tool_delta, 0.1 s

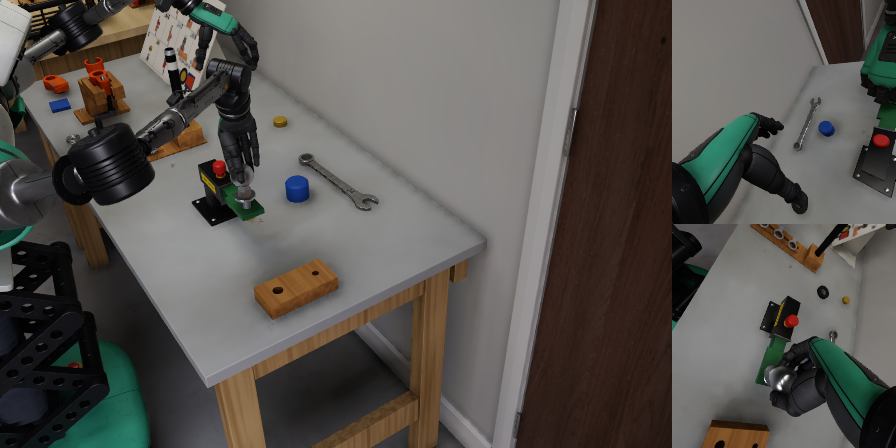R -225 759 1167, 16 92 -37, -27 40 88, 39, tips 15 22 124, 21 74 125, 3 77 126, -12 70 122, -27 72 110. L -268 644 1430, 0 100 0, -100 0 4, 96, tips 15 12 123, 21 -106 124, 4 -106 125, -13 -107 122, -28 -104 102. Base. Camera 946, -3 61 79, 100 4 0

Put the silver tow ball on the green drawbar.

R501503504500500500485t502525493i499483496m501488496r500500500l500500500 L500501500
